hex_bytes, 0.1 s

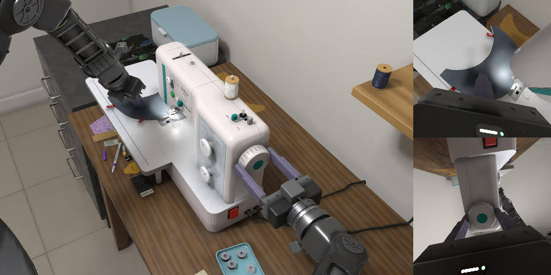R 113 656 608, -51 0 86, -86 10 -50, 70. L -187 777 955, 24 87 43, 88 0 -48, 0. Camera 1621, 1 69 72, 100 -1 0

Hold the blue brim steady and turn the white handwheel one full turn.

8008008008007FE58D735800800800800800800FFF
